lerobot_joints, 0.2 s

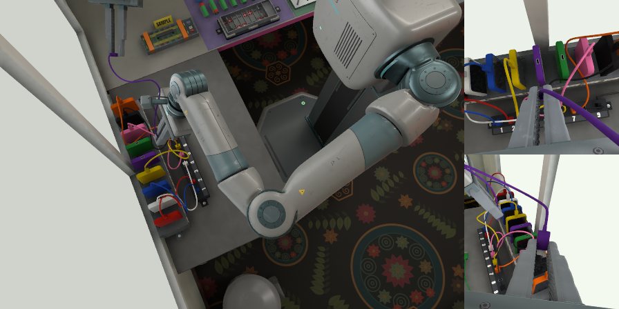R joints 85 67 -84 107 114 -40 -30, 662 -244 375, 43 72 -55, 86 -51 0, 16. L joints 80 16 -82 105 55 -95 82, 650 -11 253, 44 -2 -90, -4 -100 0, 7. Torso joints 802. Base. Camera 609 388 1226, -12 -27 -96, -91 42 0
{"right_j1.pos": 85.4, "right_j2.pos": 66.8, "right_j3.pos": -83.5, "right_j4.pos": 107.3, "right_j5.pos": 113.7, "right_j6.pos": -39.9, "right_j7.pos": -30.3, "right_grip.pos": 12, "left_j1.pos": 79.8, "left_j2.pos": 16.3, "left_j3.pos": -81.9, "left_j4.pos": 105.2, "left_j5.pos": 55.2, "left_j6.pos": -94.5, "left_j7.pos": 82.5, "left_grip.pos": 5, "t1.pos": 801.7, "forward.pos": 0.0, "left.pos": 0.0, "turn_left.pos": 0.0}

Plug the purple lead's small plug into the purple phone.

{"right_j1.pos": 84.1, "right_j2.pos": 65.7, "right_j3.pos": -83.1, "right_j4.pos": 104.0, "right_j5.pos": 115.3, "right_j6.pos": -40.2, "right_j7.pos": -33.6, "right_grip.pos": 0, "left_j1.pos": 80.4, "left_j2.pos": 15.2, "left_j3.pos": -81.9, "left_j4.pos": 97.4, "left_j5.pos": 55.4, "left_j6.pos": -91.5, "left_j7.pos": 78.2, "left_grip.pos": 0, "t1.pos": 802.4, "forward.pos": 0.0, "left.pos": 0.1, "turn_left.pos": 0.0}
